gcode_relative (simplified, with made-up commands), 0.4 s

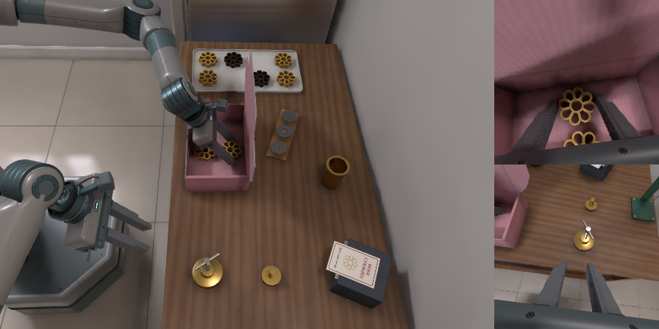R 543 -333 191, 50 0 -86, -1 -100 0, 35. L 736 1 20, 50 0 -87, 0 -100 0, 70. Base. Camera 695 -633 949, 8 53 -85, 100 -5 6

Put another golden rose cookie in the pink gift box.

T2 G91 G1 X0.1 Y1.0 Z51.6
